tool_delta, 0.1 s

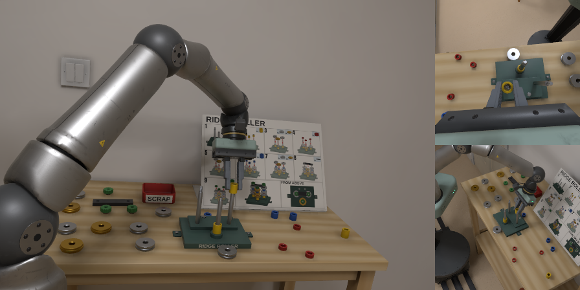R 82 343 930, 8 90 -43, -98 0 -19, 21. Base. Camera 1319, 3 25 97, 99 -12 0

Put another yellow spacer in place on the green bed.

R490500521500500500489 B500500500
